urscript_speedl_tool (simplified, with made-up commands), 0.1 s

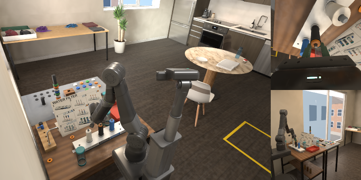R -189 977 956, 8 94 34, -98 0 21, 33. Base. Camera 1141, 4 56 83, 100 -8 0

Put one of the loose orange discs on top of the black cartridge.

speedl(in_tool([0.000, 0.000, 0.000, 0.00, 0.00, 0.00]), a=5)
rq_move(147)
set_base([0.000, 0.000, 0.00])
